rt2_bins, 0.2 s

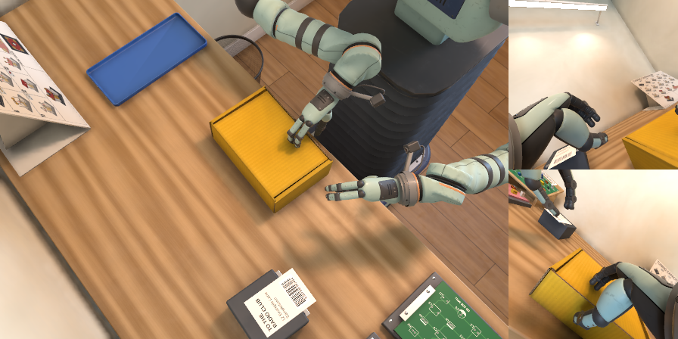R 407 36 77, 27 7 -96, 96 -11 26, 50, tips 12 8 104, 18 71 105, 4 70 105. L 475 176 146, 50 -63 -59, -71 10 -70, 21, tips 13 -23 104, 18 -56 105, 3 -56 105. Base. Camera 790 319 979, -25 -31 -92, -76 65 -1

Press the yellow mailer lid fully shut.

0 128 128 128 128 128 128 99 128 128 128 128 128 128 128 128 128 133 123 117 137 141 130 190 128 128 128 128 128 128 128 128 128 128 128 128
